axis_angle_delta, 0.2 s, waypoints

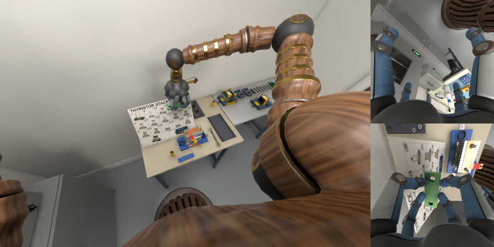R 621 -188 290, 4 0 -100, -69 72 -3, 43, tips 0 -32 177, 33 5 176, 4 31 176, -33 -6 177. L 128 526 514, 0 0 -100, 0 -100 0, 195, tips 0 110 179, 110 0 179, 0 -110 179, -110 0 179. Base. Head -22 55. Camera 104 -27 850, 53 -22 -82, -38 -93 0

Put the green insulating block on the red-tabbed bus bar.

right position: -4.7 -2.2 -2.1; rotation: 0.36 0.75 0.55 0.6; gripper: 2.9; thumb: 0.0 0.9 -0.4; index: -1.4 -0.5 -0.6; middle: -0.4 -1.3 -0.6; ring: 1.3 0.6 -0.6
left position: 0.0 0.0 0.0; rotation: 0.38 -0.92 0.06 0.1
base: 0.0 0.0 0.0
head: 0.1 0.0
